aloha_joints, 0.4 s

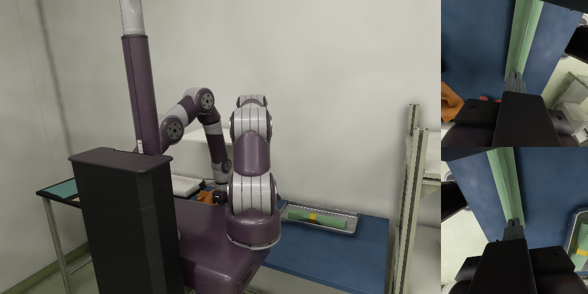R joints -24 28 44 85 0 23 -66, 403 -39 887, 0 0 -100, 100 -1 0, 2. L joints -14 47 5 116 0 12 -75, 403 103 886, 0 0 -100, -100 -1 0, 2. Torso joints 767. Base. Camera -503 -461 1480, 82 51 -27, 51 -86 -6
[-0.246, 0.828, 0.080, 2.027, -0.001, 0.209, -1.317, 0.02, -0.413, 0.480, 0.773, 1.490, -0.003, 0.396, -1.146, 0.02, 0.767, 0.000, 0.000, 0.000]

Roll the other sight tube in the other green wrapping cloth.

[-0.255, 0.833, 0.106, 2.053, 0.002, 0.155, -1.312, 0.03, -0.427, 0.478, 0.799, 1.512, 0.001, 0.353, -1.134, 0.02, 0.767, 0.000, 0.000, 0.000]
